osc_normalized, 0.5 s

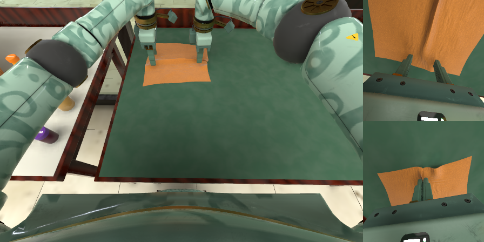R 672 -74 833, 0 -1 -100, -100 -4 0, 2. L 668 112 847, 0 2 -100, -100 -3 0, 55. Base. Head 0 63. Camera 188 0 1221, 45 0 -89, 0 -100 0

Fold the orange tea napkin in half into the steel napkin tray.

[0.000, 0.000, 0.000, 0.000, 0.000, 0.000, 0.94, 0.003, -0.007, -0.067, 0.000, 0.000, 0.000, 0.00, 0.000, 0.000, 0.000, 0.000, 0.000]
